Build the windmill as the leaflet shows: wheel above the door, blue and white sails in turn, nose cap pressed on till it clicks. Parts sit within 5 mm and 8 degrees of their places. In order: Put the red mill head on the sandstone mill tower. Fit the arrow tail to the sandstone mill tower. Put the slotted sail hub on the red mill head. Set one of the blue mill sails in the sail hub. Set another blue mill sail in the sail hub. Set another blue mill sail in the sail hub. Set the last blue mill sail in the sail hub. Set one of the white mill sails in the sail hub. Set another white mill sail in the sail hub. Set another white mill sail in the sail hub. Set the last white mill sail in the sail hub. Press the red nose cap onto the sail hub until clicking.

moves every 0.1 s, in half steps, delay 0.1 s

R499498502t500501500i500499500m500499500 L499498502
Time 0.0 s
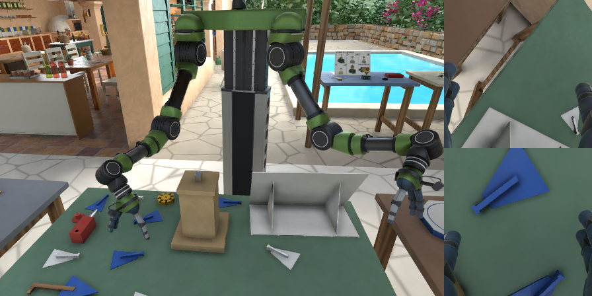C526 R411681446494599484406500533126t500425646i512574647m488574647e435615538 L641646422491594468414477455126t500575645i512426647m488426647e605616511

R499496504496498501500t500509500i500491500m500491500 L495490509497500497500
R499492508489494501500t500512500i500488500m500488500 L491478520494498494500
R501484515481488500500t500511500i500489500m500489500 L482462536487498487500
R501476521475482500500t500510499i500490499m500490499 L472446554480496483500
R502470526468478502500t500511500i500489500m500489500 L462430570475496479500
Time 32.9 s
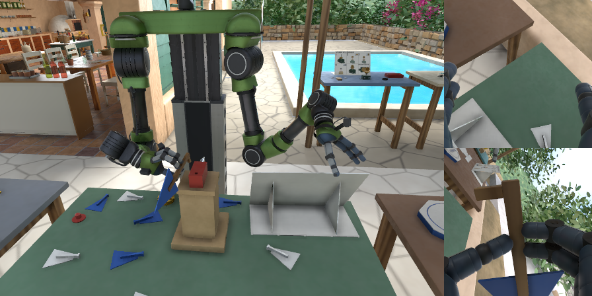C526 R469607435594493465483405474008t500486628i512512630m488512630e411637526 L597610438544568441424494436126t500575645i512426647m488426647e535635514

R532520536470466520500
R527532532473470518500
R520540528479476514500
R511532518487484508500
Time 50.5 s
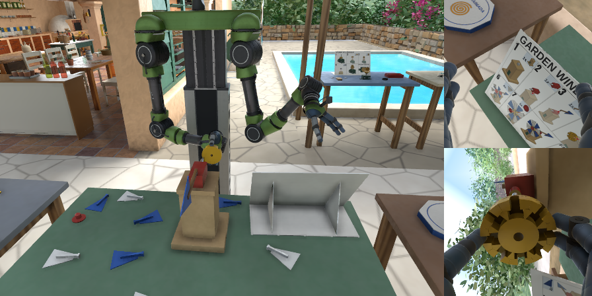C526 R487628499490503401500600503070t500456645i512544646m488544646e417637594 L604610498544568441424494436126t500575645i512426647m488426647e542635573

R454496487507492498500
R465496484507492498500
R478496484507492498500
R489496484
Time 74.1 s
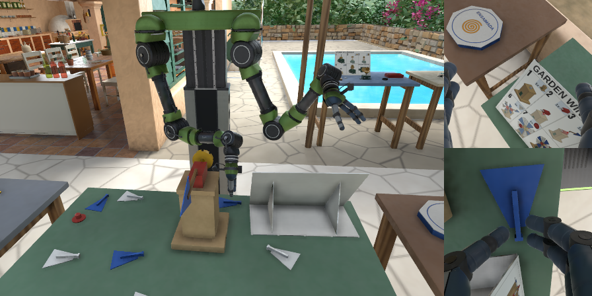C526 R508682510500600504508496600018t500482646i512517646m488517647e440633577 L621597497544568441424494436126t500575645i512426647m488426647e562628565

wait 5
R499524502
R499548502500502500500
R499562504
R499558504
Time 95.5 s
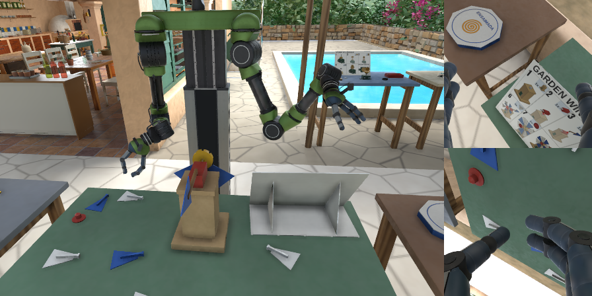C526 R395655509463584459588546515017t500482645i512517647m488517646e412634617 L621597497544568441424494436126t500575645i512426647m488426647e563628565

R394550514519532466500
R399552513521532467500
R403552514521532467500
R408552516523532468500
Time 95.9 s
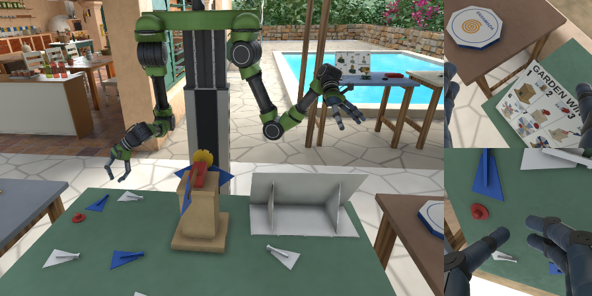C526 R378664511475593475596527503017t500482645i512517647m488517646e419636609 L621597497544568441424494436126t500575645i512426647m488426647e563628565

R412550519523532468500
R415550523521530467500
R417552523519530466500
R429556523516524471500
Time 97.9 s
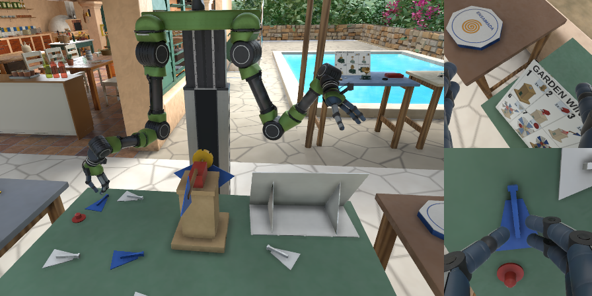C526 R354683517504600499597495475017t500482645i512517647m488517646e413637587 L621597497544568441424494436126t500575645i512426647m488426647e563628565

R499546504502500501500
R499560504
R499558502
R499546502
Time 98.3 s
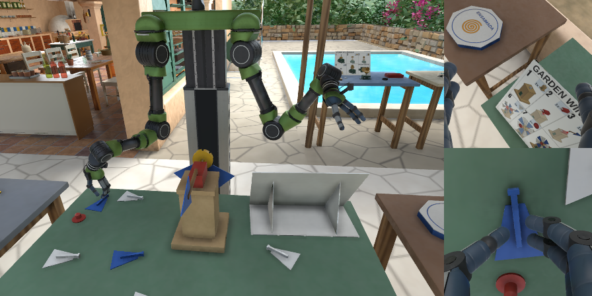C526 R354689518504600500597496475017t500482645i512517647m488517646e413637588 L621597497544568441424494436126t500575645i512426647m488426647e563628565

R499534502
hold
hold
hold
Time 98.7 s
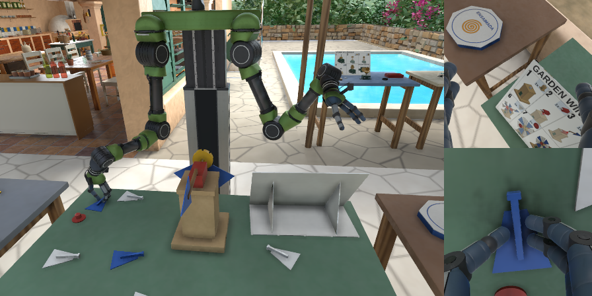C526 R354695518504600500597496475017t500482645i512517647m488517646e413637588 L621597497544568441424494436126t500575645i512426647m488426647e563628565

Rt500499501
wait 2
Rt500504500i500495500m500496500
hold
Rt500505500i500495500m500496500
Rt500504500i500494500m500495500
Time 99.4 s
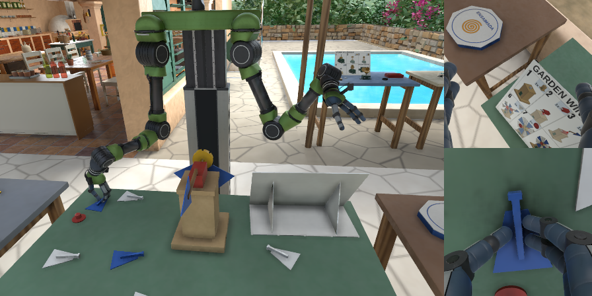C526 R354695518504600500597496475011t500486645i512513647m488514646e413637588 L621597497544568441424494436126t500575645i512426647m488426647e563628565

Rt500504500i500497499
Rt500504500i500500499m500495500
Rt500502500i500500499m500501500
Rt500507497i500492497m500494497
Rt500514493i500485495m500488495
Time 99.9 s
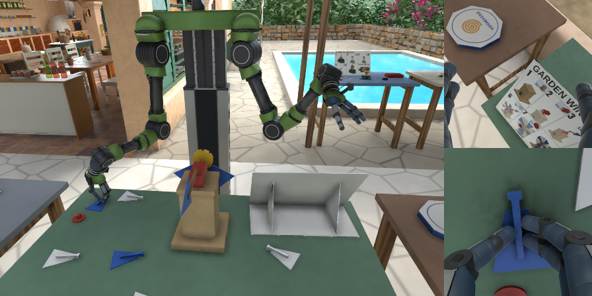C526 R354695518504600499597496475006t500489646i512512647m488512647e413637588 L621597497544568441424494436126t500575645i512426647m488426647e563628565

Rt500519489i500481492m500483492
Rt500518490
hold
R499492502
R499478502i500483493
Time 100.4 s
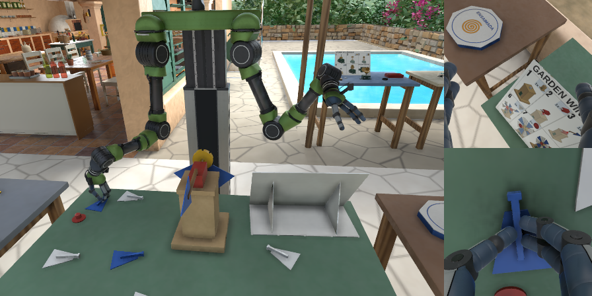C526 R354695518504600500597496475002t500491644i512510646m488510646e413637588 L621597497544568441424494436126t500575645i512426647m488426647e563628565

R506450502496502501500
R518416504491502503500
R539398509480506504500
R563400519470508507500
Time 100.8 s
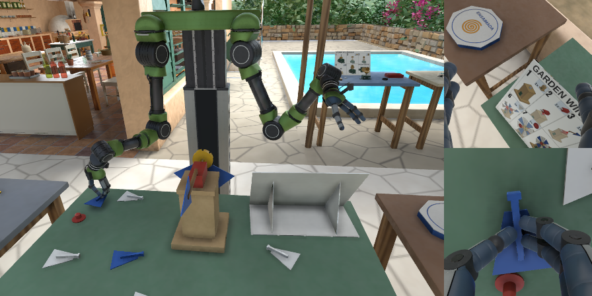C526 R356686518503600497597496475002t500491644i512510647m488510646e414637589 L621597496544568441424494436126t500575645i512426647m488426647e563628565

R580412524462512507500
R589424529456514507500
R594430527454514506500
R596434521452512505500
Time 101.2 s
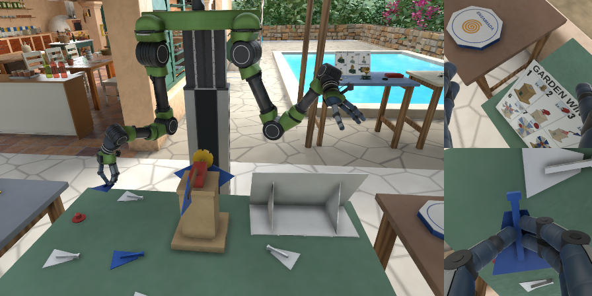C526 R368672521498597476595494469002t500491644i512510647m488510646e421637602 L621597497544568441424494436126t500575645i512426647m488426647e563628565

R601434514452510505500
R603434506452508505500
R603436500453506503500
R603440494451504503500
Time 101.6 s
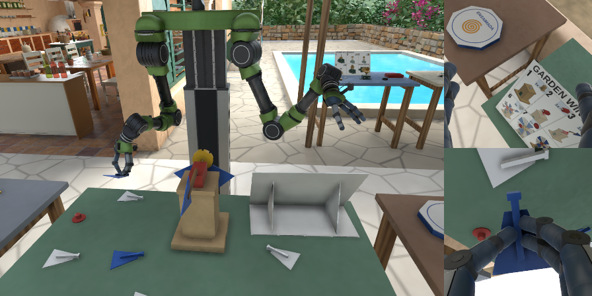C526 R385661522492587451593489466002t500491644i512510647m488510646e425632622 L621597497544568441424494436126t500575645i512426647m488426647e563628565

R600442489451500501500
R598444484449498500500
R595444480451496496500
R592442477449496494500
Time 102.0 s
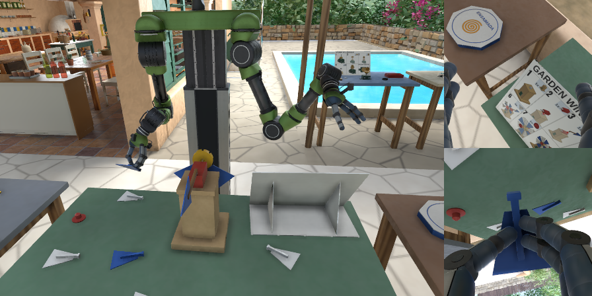C526 R401651520490571430593482469002t500491644i512510647m488510646e414627636 L621597497544568441424494436126t500575645i512426647m488426647e563628565

R592442475451496490500
R595442474451494488500
R597442475452494484500
R601440474455494483500
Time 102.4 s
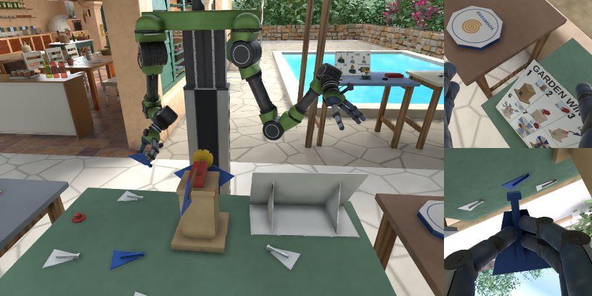C526 R415643516494552415593472476002t500491644i512510647m488510646e397625635 L621597497544568441424494436126t500575645i512426647m488426647e563628565

R606440480456496479500
R611442484457496477500
R615444489458498474500
R618444494459498472500
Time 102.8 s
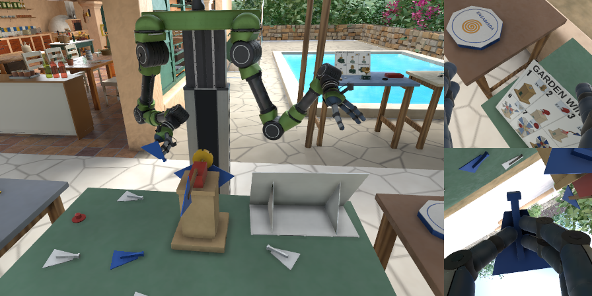C526 R434631511501527404589456489002t500491644i512510647m488510646e389628623 L621597497544568441424494436126t500575645i512426647m488426647e563628565

R620446499461502470500
R623448502461506470500
R623454492464514474500
R619460470470524482500
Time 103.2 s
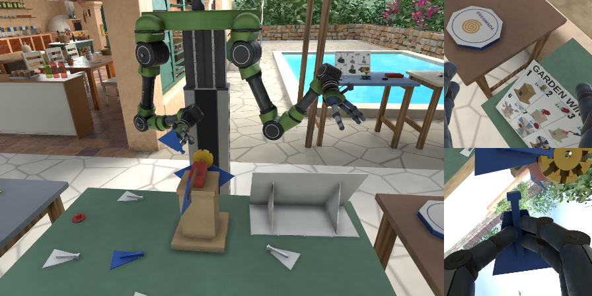C526 R454622511501505400580441498002t500491644i512510647m488510646e393633608 L621597497544568441424494436126t500575645i512426647m488426647e563628565

R597468448478528489500
R567476431485524493500
R533484437
R511492459
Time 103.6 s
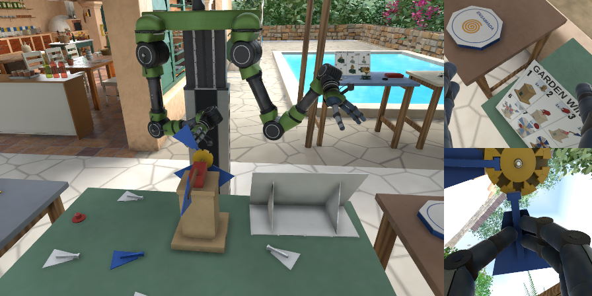C526 R469617503487492401576435495002t500491644i512510647m488510646e415637596 L622597496544568441424494436126t500575645i512426647m488426647e563628565

hold
R496498499500500500500
hold
R499498502
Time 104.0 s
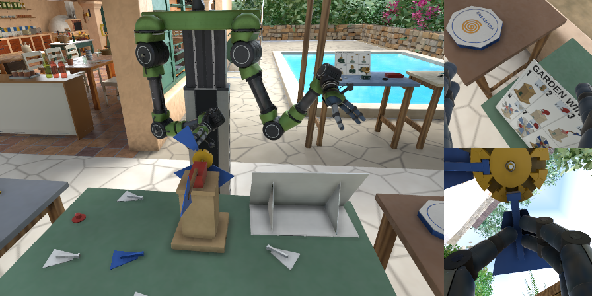C526 R470616499486492401575434495002t500491644i512510647m488510646e419637593 L621597497544568441424494436126t500575645i512426647m488426647e562628565

R499500502499500497500
R495504496494498492500
R488506492490494486500
R487506489
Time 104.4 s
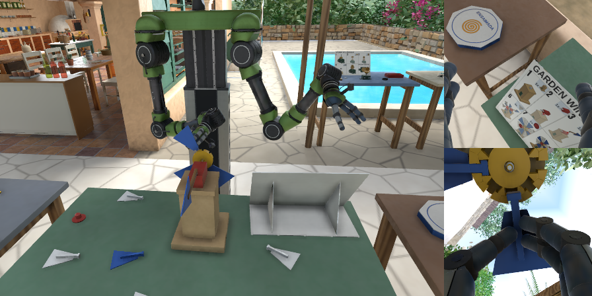C526 R470617498486491401574433496002t500491644i512510647m488510646e419637593 L621597496544568441424494436126t500575645i512426647m488426647e563628565

R490502491494496492500
R496500492
R498500493
hold
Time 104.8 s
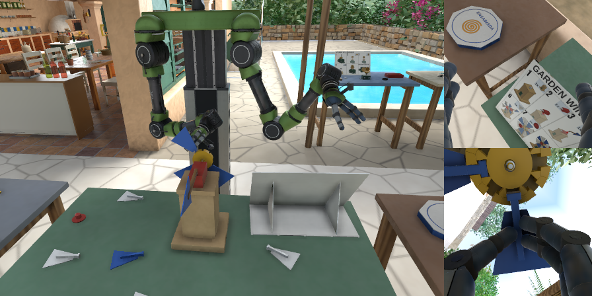C526 R468617497488488401571429500002t500491644i512509647m488510646e417637594 L621597497544568441424494436126t500575645i512426647m488426647e563628565

R498500499
R500500500500498500500
R500500500503496499500
R497500497506494500500t500517492i500483492
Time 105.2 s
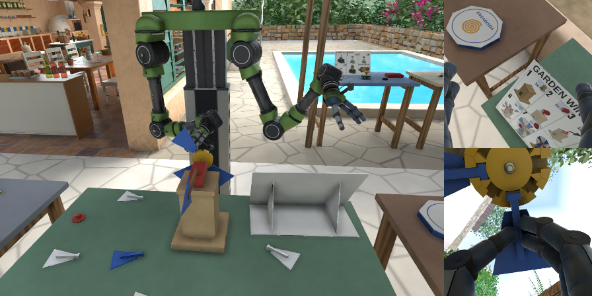C526 R469617496488488401571429500002t500491644i512509647m488510646e417637594 L621597497544568441424494436126t500575645i512426647m488426647e563628565

R495496496509490499500
R494496494511490499500
R496494494509490499500
R495496496
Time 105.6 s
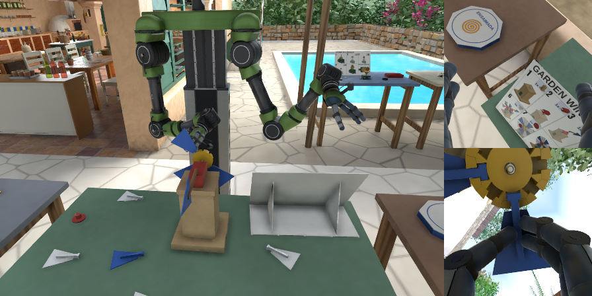C526 R468617495493493400570429500002t500490644i512509647m488510646e416637595 L621597497544568441424494436126t500575645i512426647m488426647e563628565

hold
hold
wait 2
R497500495
R497500489
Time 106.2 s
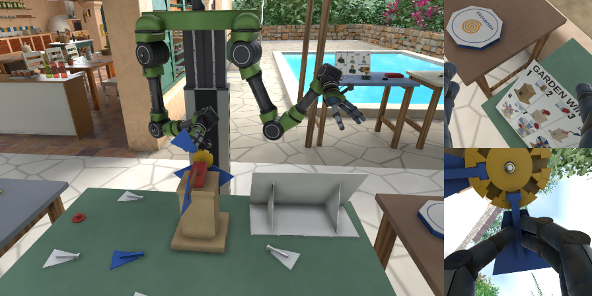C526 R468617494495495400570429500002t500490644i512509647m488510646e416637595 L621597497544568441424494436126t500575645i512426647m488426647e563628565

R496498486
R497498489
R496498492
R497498495
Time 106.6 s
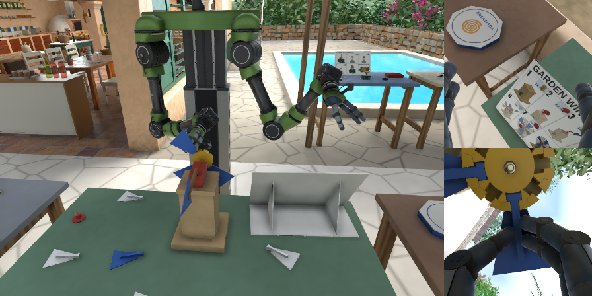C526 R468617492495495400570429500002t500490644i512509647m488510646e417637595 L621597496544568441424494436126t500575645i512426647m488426647e563628565

hold
hold
R498500499
hold
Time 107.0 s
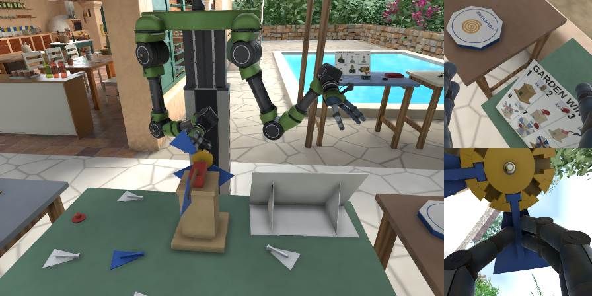C526 R468617491495495400570429500002t500490644i512509646m488510646e417637594 L621597497544568441424494436126t500575645i512426647m488426647e563628565

hold
hold
hold
Rt500509496i500491496m500492496
Rt500501500i500499500m500499500
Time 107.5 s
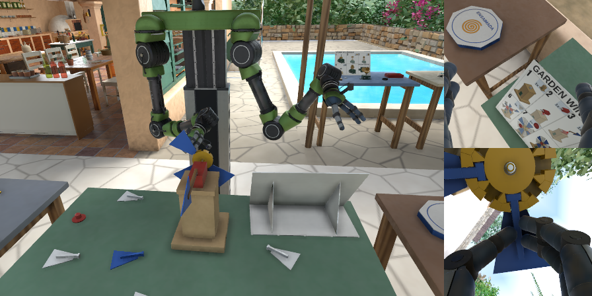C526 R468617491495495400570429500002t500490644i512509646m488510646e417637594 L621597497544568441424494436126t500575645i512426647m488426647e563628565

R499498504t500499500i500501500m500502500
R498498506t500497500i500503500m500503500
Rt500496500i500504500m500503500
R498500508t500495500i500506500m500504500
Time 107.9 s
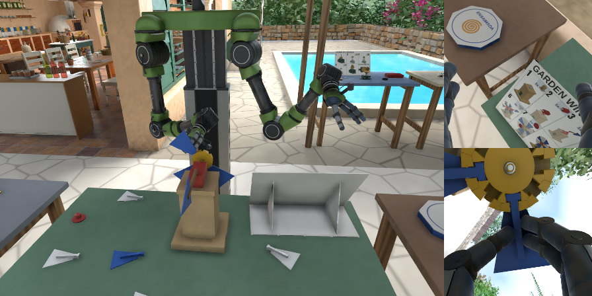C526 R468617491495495400570429500006t500488645i512511647m488512646e417637594 L621597496544568441424494436126t500575645i512426647m488426647e563628565

R498500518t500495500
R498500533501500498500
R483498560501506492500t500498501m500502500
R461494580501512484500
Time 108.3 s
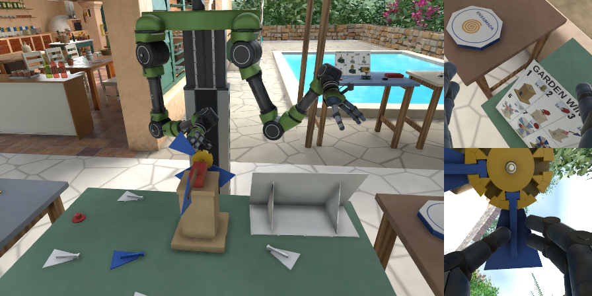C526 R468617493495495400570429500016t500483645i512517647m488516646e416637595 L621597496544568441424494436126t500575645i512426647m488426647e563628565

R434490573502520475500
R414484552502526467500
R403482527502530463500
R397482513500534462500
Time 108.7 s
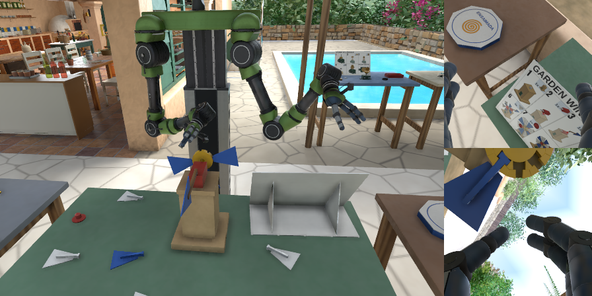C526 R459616504486497401561421494018t500482646i512517647m488517646e409637599 L621597497544568441424494436126t500575645i512426647m488426647e563628565

R399484505500534462500
R402488504500534462500
R409494502498532461500
R413500501498532461500
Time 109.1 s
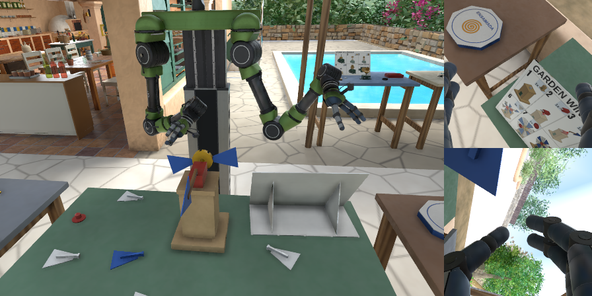C526 R443614505468503405541410484018t500482646i512517647m488517646e407636602 L621597496544568441424494436126t500575645i512426647m488426647e563628565

R418508500498534461500
R423514498498534461500
R429520498497534463500
R434524495497534463500
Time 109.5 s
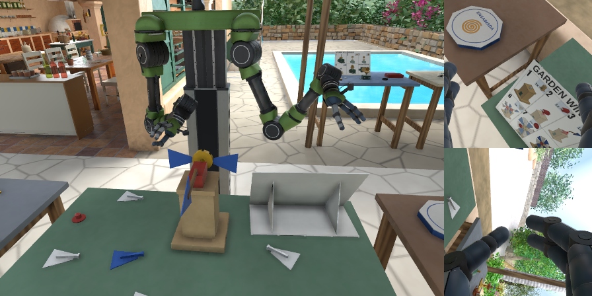C526 R429615505453510413517404479018t500482646i512517647m488517646e408636604 L621597497544568441424494436126t500575645i512426647m488426647e563628565

R437530494497534463500
R441534493498534461500
R446538491497532463500
R451538488497534463500
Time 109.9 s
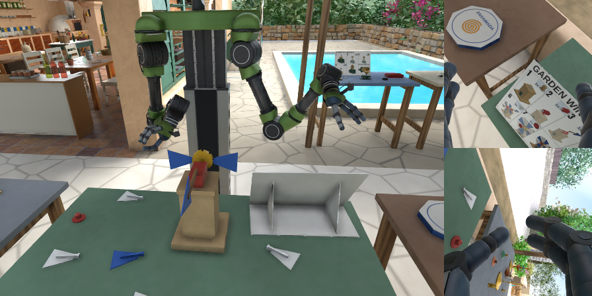C526 R419620504440520423493402480018t500482646i512517647m488517646e410636605 L621597497544568441424494436126t500575645i512426647m488426647e563628565

R456540486495534463500
R459540483495534463500
R464540480495534465500
R470540477493534464500
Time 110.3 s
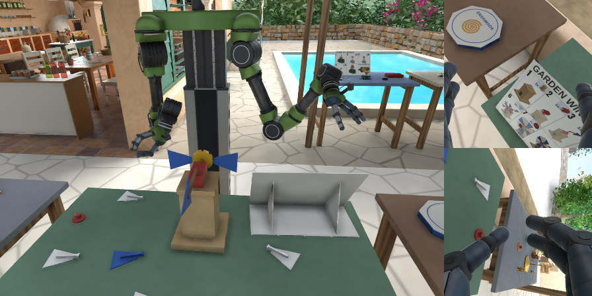C526 R411627501432532434470406485018t500482646i512517647m488517646e413637603 L621597496544568441424494436126t500575645i512426647m488426647e563628565

R475540475492534466500
R479540474493536464500
R482540471495536465500
R485540468493536464500
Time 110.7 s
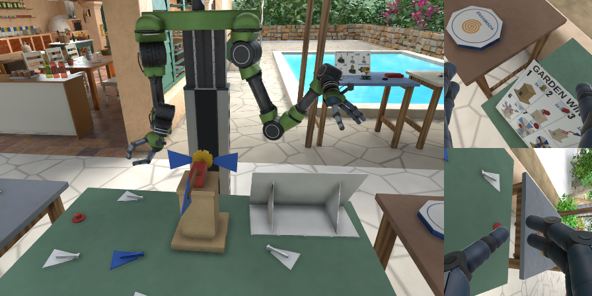C526 R407634497428544447450413496018t500482646i512517647m488517646e416637598 L621597496544568441424494436126t500575645i512426647m488426647e563628565

R488538467492534466500
R491538463494534467500
R494538460494536467500
R497538459494536467500
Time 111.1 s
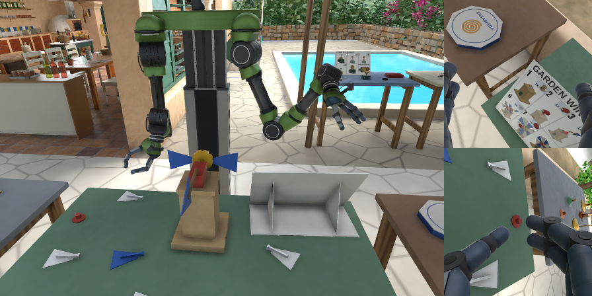C526 R405640492428556460435425511018t500482646i512517647m488517646e418637591 L621597496544568441424494436126t500575645i512426647m488426647e563628565

R498538455494536467500
R498538453494536467500
R500538449494538467500
R500538448493538468500
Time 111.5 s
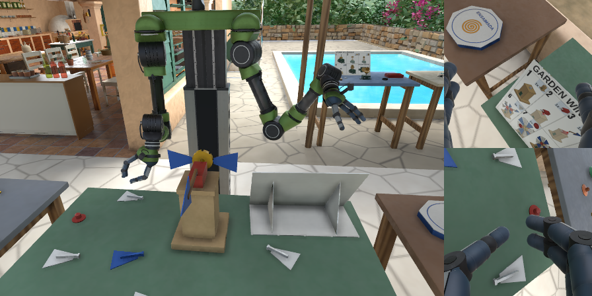C526 R405647485433568473426438527018t500482646i512517647m488517646e419636582 L621597496544568441424494436126t500575645i512426647m488426647e563628565

R502536444493538468500
R502538442495538469500
R503538440495538469500
R505538441495540471500
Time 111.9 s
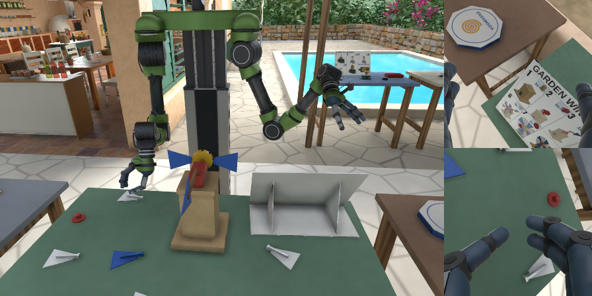C526 R406654476441579484425453545018t500482646i512517647m488517646e419634572 L621597497544568441424494436126t500575645i512426647m488426647e563628565

R505538439493540470500
R506538437493540470500
R507538435493540470500
R507536433494540473500
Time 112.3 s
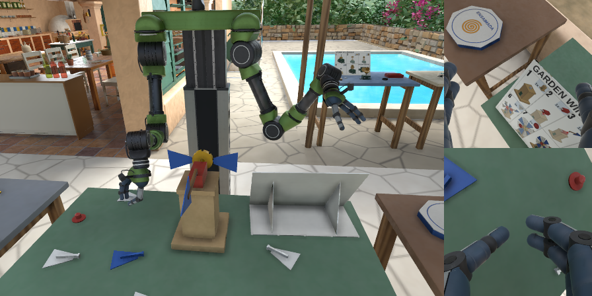C526 R407660466452588495430466563018t500482646i512517647m488517646e418631562 L621597496544568441424494436126t500575645i512426647m488426647e563628565

R508536431494540473500
R510536432494540473500
R512536432492542472500
R511536434492542472500
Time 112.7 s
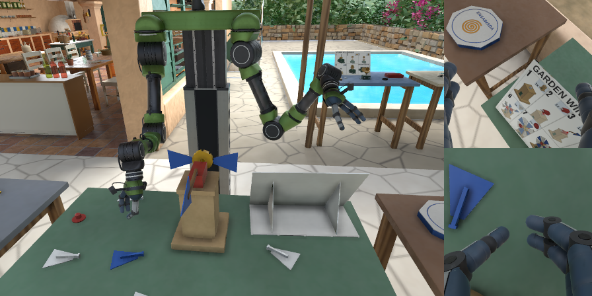C526 R409667454466594502442477579018t500482646i512517647m488517646e417627552 L621597496544568441424494436126t500575645i512426647m488426647e563628565

R511534434492542472500
R510534436494540473500
R510536438494540473500
R509538442494540473500
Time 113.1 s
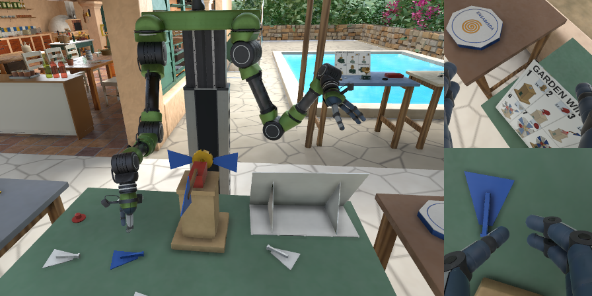C526 R411673443481598505460487591018t500482646i512517647m488517646e416622543 L621597497544568441424494436126t500575645i512426647m488426647e563628565

R505542451494534475500
R504544463494528481500
R502532480496518488500
R501518492
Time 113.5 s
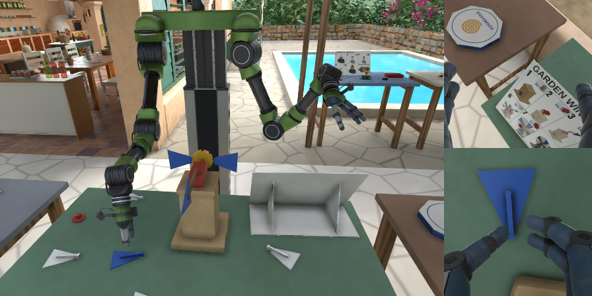C526 R413679435495600506476493597018t500482646i512517647m488517646e415616535 L621597496544568441424494436126t500575645i512426647m488426647e563628565

hold
hold
hold
R499524502
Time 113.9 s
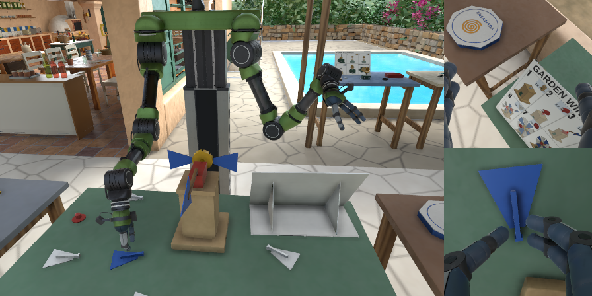C526 R414682433499600505482495598018t500482646i512517647m488517646e415615534 L621597497544568441424494436126t500575645i512426647m488426647e563628565

R499548502
R499562504
R499560504
R499546504
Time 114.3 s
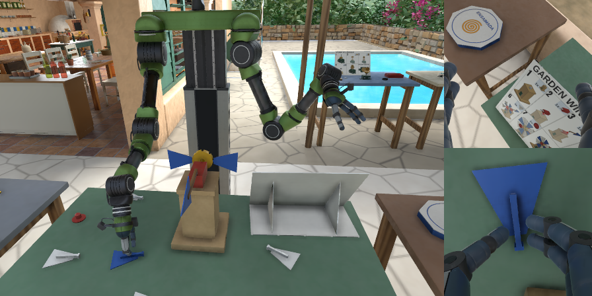C526 R414690433499600505482495598018t500482646i512517647m488517646e415614533 L621597496544568441424494436126t500575645i512426647m488426647e563628565

R499532502
hold
hold
hold
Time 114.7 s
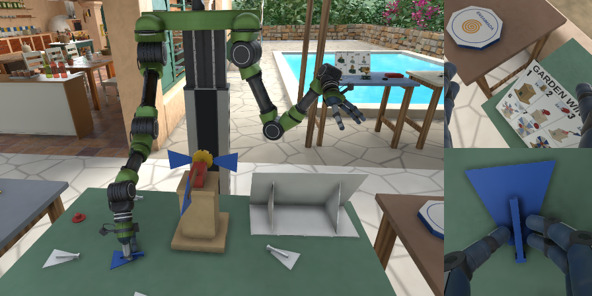C526 R414695433499600504482496598017t500483645i512517647m488517646e414612531 L621597497544568441424494436126t500575645i512426647m488426647e563628565

hold
Rt500504500i500495500m500496500
Ri500494500m500495500
Rt500504500i500494500
Rt500504500i500494499m500495500
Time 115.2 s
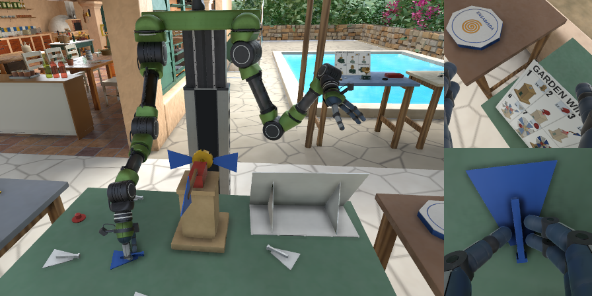C526 R414695433499600504482496598012t500485645i512514647m488515647e414612531 L621597497544568441424494436126t500575645i512426647m488426647e563628565

Rt500504500i500499499m500495500
Rt500504500m500499500
Rt500504501m500501500
Rt500506497i500493498m500493497
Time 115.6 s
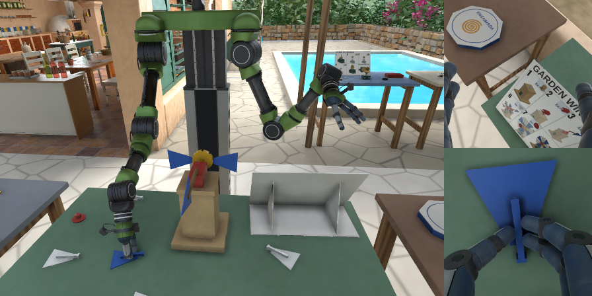C526 R414695433499600504482496598006t500489645i512512647m488512647e414612531 L621597497544568441424494436126t500575645i512426647m488426647e563628565

R498504506t500513493i500486495m500486494
Rt500518489i500482492m500481491
Rm500483492
Ri500484493m500484493
R499498504
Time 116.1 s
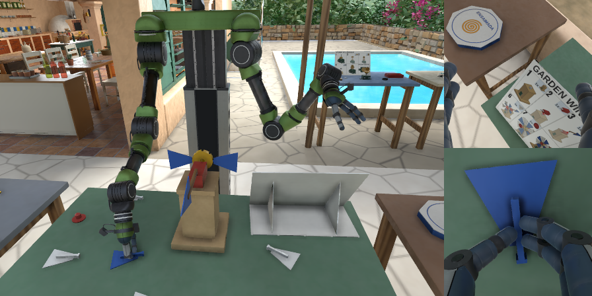C526 R414695433499600504482496598002t500491644i512510646m488510646e414612531 L621597497544568441424494436126t500575645i512426647m488426647e563628565

R499486504
R498470506500498500500
R499444510496496501500
R498424518492494504500
R499422535489490507500
